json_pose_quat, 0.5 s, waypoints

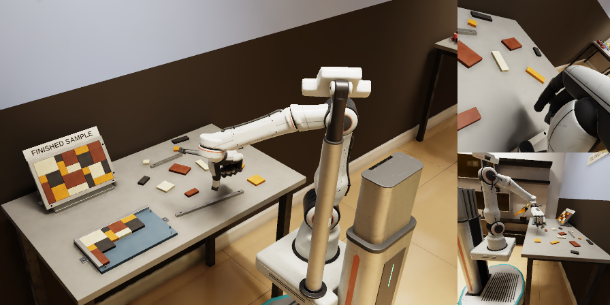R 426 139 915, 6 -7 -100, 50 -86 8, 38, tips 22 26 165, 21 107 167, 9 62 105, -14 57 93, -31 56 84. Base. Camera -754 1153 1982, 64 -57 -52, -66 -75 2
{"arm": {"position": [0.426, 0.139, 0.915], "rotation": [0.039, 0.965, 0.258, 0.019], "gripper": 0.038, "thumb": [0.022, 0.026, 0.165], "index": [0.021, 0.107, 0.167], "middle": [0.009, 0.062, 0.105], "ring": [-0.014, 0.057, 0.093], "little": [-0.031, 0.056, 0.084]}, "base": [0.000, 0.000, 0.000]}

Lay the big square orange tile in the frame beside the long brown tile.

{"arm": {"position": [0.407, -0.035, 0.887], "rotation": [0.024, 1.000, 0.006, 0.002], "thumb": [0.022, 0.027, 0.165], "middle": [0.009, 0.062, 0.104], "ring": [-0.014, 0.057, 0.094], "little": [-0.030, 0.056, 0.083]}}
